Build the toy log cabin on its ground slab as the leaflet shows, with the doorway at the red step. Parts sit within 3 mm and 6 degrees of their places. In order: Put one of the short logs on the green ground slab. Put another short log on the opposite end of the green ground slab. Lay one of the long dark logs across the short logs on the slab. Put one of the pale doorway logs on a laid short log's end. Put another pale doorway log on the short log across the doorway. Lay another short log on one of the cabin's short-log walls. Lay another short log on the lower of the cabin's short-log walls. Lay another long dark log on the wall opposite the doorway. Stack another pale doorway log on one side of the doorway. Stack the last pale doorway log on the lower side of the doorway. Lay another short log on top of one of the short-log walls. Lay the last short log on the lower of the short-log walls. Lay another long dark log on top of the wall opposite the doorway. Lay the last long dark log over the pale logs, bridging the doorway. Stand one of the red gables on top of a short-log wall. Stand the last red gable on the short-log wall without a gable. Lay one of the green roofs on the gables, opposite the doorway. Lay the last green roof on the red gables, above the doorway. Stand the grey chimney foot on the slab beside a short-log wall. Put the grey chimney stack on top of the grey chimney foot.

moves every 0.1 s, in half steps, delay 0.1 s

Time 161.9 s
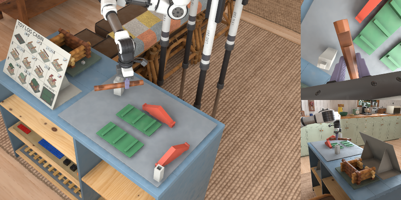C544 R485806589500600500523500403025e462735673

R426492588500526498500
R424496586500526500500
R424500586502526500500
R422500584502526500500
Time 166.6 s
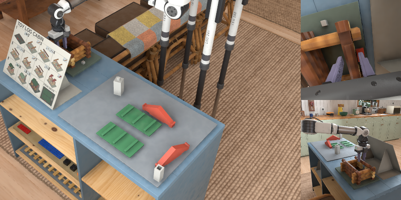C544 R396814666500600500437500422037e466745723

R547466466
R568484449
R584496438502502498500
R589498434
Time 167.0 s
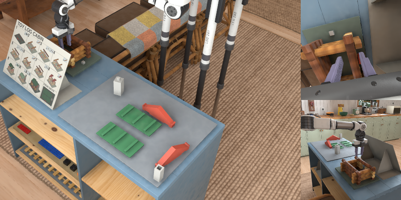C544 R405807660500600499437499422040e468739724

R591498433
R591498433
R591498433
R591498433
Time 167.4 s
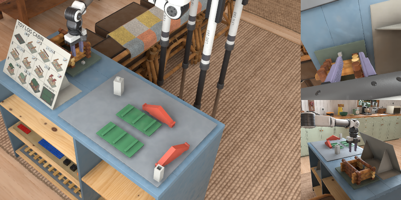C544 R423807646500600500436500423040e468736723

R591498433e493478468
R591498433e491480460
R591498433
R591498431
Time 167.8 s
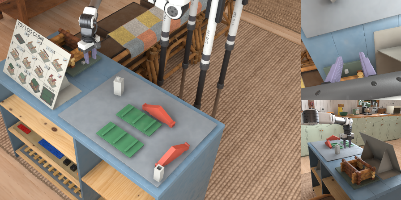C544 R442806631500600500436500423040e467732717

R591498433
R591498433
R591498433500502500500
R591498433
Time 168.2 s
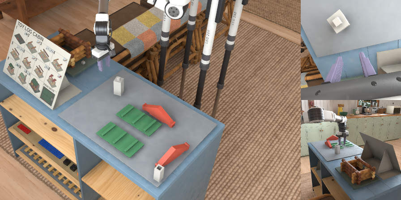C544 R460806617500600500436500423040e464730706

R591500433
R591502433
R591506433
R591510433
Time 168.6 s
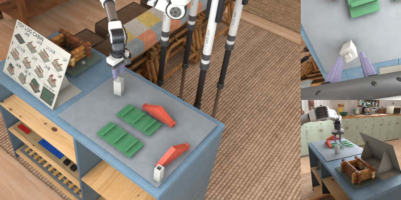C544 R479806602500600500436500424040e463728689

R591512433502500500500
R589514432
R589514432
R591514435
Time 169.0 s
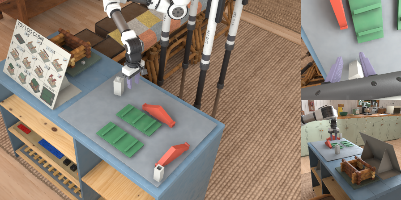C544 R498809588500600500436500424040e464729669

R591514435
R591514435
R589514432
R586514436
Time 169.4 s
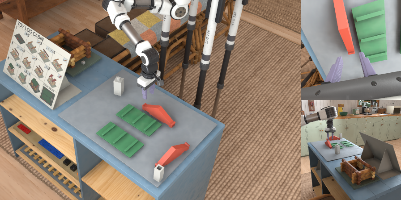C544 R516811574500600500436500424040e471732649

R570514449500502500500
R549510464
R526506480
hold
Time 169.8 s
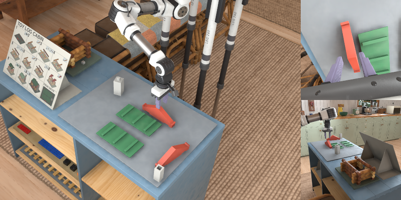C544 R531814563500600500435500424040e479735633

hold
hold
R500516500
R500536500
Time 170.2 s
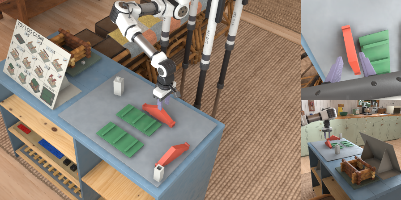C544 R532814562500600500435500424040e480735632

R502552500
R500554498
R500546500
R500532500
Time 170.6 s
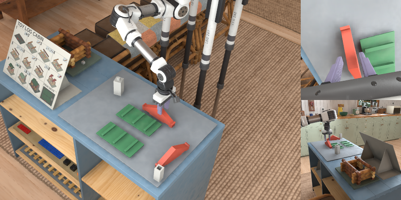C544 R532823562500600500435500424040e480740631

R500516500
hold
hold
R500500500500498500460
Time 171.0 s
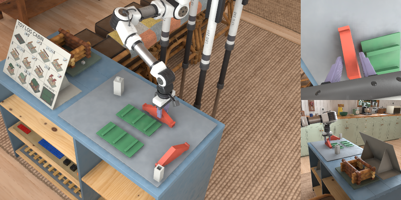C544 R532828561500600500435500424040e480742630

hold
hold
hold
hold
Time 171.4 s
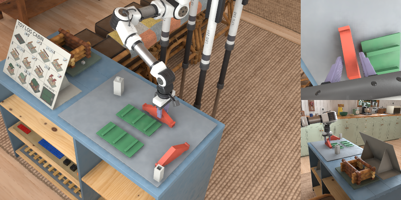C544 R532828561500600500436500423036e480742630

hold
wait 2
R500498500
R500488500
R500474500
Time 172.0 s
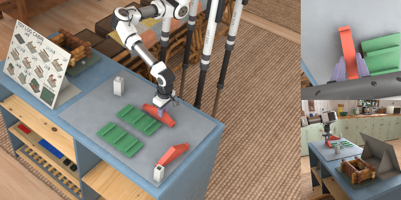C544 R532828561500600500436500423024e480742630

R500458500
R500450500
R500456500
R500470500
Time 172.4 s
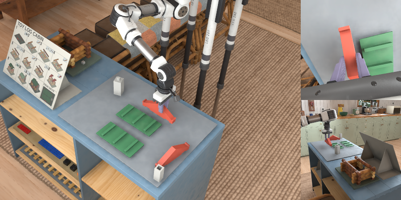C544 R532819561500600500436500424024e480738631

R500486500
hold
hold
hold
R483490513500506500500
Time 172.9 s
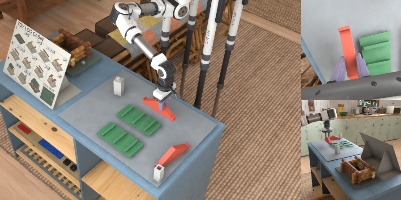C544 R532817561500600500436500423024e480736632

R465478528500514500500
R443464547500522500500
R429458559500526500500
R420452565500528500500
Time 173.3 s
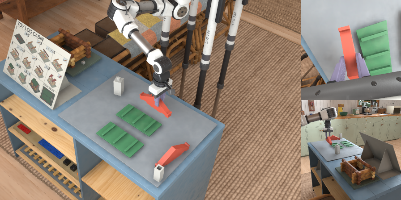C544 R526813567500600500429500429024e476733639

R417452569502530500500
R417452569502530500500e460494603
R415456568502530500500e464504603
R415464570500530500500
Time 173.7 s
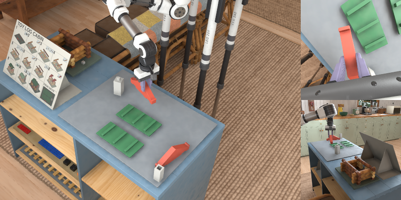C544 R509803581500600500416500446024e467727660

R412470572500532500500
R412480572502532500500e484508603
R410490574502532500500e484528601
R410498574502532500500e493522600
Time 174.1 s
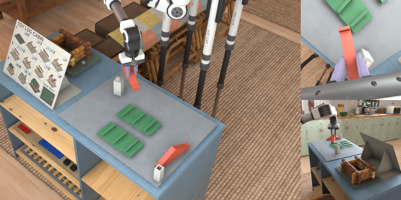C544 R489796598500600500405500469024e462729687

R410498574500534500500e503508596
R412500574500534500500
R412500576500532500500
R410502576502532500500
